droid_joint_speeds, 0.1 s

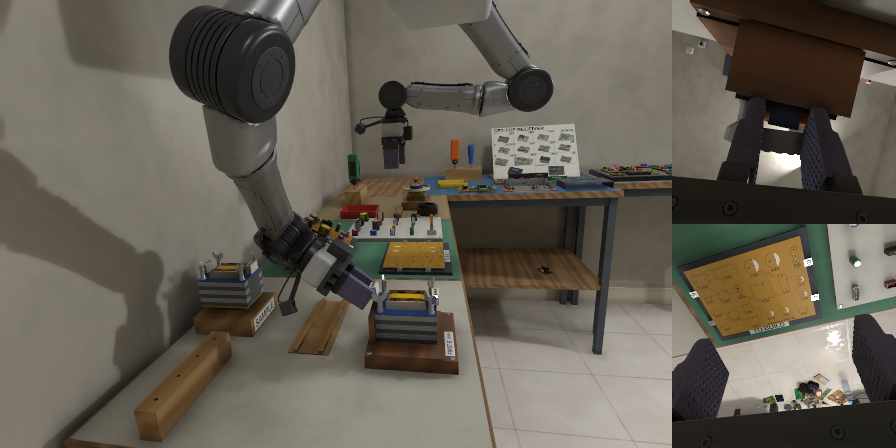R joints -42 9 1 139 7 -97 6, 143 -260 254, 0 0 -100, 1 -100 0, 94. L joints 28 40 -100 84 87 -74 -129, 110 243 93, -82 -3 -58, 9 -99 -7, 29. Torso joints 656. Base. Camera -59 857 379, 32 -92 -25, -95 -31 -7

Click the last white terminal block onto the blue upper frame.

[0.00, -0.01, -0.01, 0.00, -0.01, 0.00, 0.00, 0.00, -0.02, -0.07, 0.01, -0.11, 0.05, -0.06, -0.02, 1.00, 0.000, 0.000, 0.000, 0.00]
